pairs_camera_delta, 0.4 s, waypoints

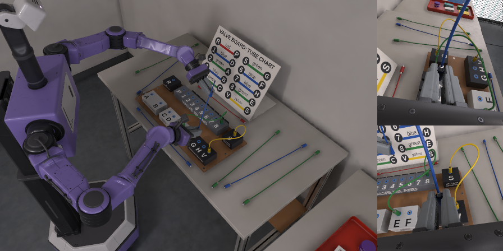R 32 23 1341, 67 -9 73, 64 57 -52, 11. L 95 -152 1490, 55 83 -12, -79 47 -38, 11. Base. Camera 2045, -2 -65 -76

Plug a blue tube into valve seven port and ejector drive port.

R: position x=+14 y=+50 z=+85 rotation rx=+5.2 ry=+6.1 rz=-2.3 grip=-11 | L: position x=+19 y=+76 z=+65 rotation rx=-4.0 ry=+2.3 rz=-1.8 grip=-11
